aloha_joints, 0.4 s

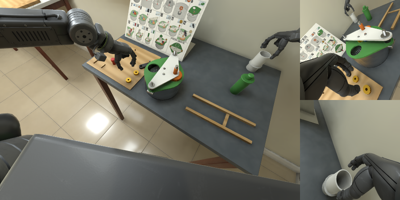R joints 93 45 -99 36 113 -53 -27, 687 -450 111, 0 0 -100, 98 20 0, 63, tips 13 2 104, 20 77 106, 5 77 105, -9 33 55, -18 33 50. L joints 120 62 -123 122 92 -41 11, 469 171 124, -1 0 -100, -68 74 0, 36, tips 13 -15 104, 20 -63 105, 5 -63 105, -9 -34 55, -18 -33 50. Torso joints 683. Base. Head 10 60. Camera 120 11 486, 49 9 -87, 17 -98 0
[2.088, 1.076, -2.152, 2.122, 1.597, -0.708, 0.198, 0.44, 0.013, -0.015, 0.104, 0.020, -0.063, 0.105, 0.005, -0.063, 0.105, -0.009, -0.034, 0.055, -0.018, -0.033, 0.050, 1.618, 0.780, -1.736, 0.622, 1.972, -0.920, -0.467, 0.78, 0.013, 0.002, 0.104, 0.020, 0.077, 0.106, 0.005, 0.077, 0.105, -0.009, 0.033, 0.055, -0.018, 0.033, 0.050, 0.683, 0.000, 0.000, 0.000, 0.176, 1.047]

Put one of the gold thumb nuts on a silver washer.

[1.881, 1.076, -2.171, 2.107, 1.211, -0.612, 0.506, 0.45, 0.013, -0.015, 0.104, 0.020, -0.064, 0.105, 0.006, -0.064, 0.105, -0.009, -0.034, 0.056, -0.018, -0.033, 0.051, 1.618, 0.781, -1.736, 0.624, 1.971, -0.919, -0.467, 0.78, 0.013, 0.002, 0.104, 0.021, 0.077, 0.105, 0.005, 0.077, 0.105, -0.009, 0.033, 0.055, -0.017, 0.033, 0.050, 0.684, 0.000, 0.000, 0.000, 0.176, 1.047]
